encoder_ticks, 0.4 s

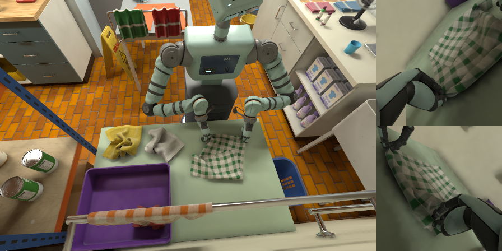R joints 33 34 -52 135 47 -119 101, 374 -78 859, 7 2 -100, 98 17 7, 0, tips 12 39 102, 22 43 104, 3 47 104. L joints 33 43 -45 134 55 -114 98, 397 129 859, 0 0 -100, -99 12 0, 0, tips 13 -37 102, 15 -48 105, 4 -47 104. Torso joints 241. Base. Camera 790 -212 1716, -50 5 -86, 8 100 1
2424,2438,1458,3585,2582,697,3197,0,12,39,102,22,43,104,3,47,104,2425,2534,1533,3569,2675,751,3168,0,13,-37,102,15,-48,105,4,-47,104,241,0,0,2048

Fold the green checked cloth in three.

2466,2426,1510,3570,2663,658,3194,0,16,59,91,17,32,97,4,38,101,2446,2551,1558,3595,2708,746,3152,0,16,-58,91,17,-31,97,4,-41,101,242,0,0,2048
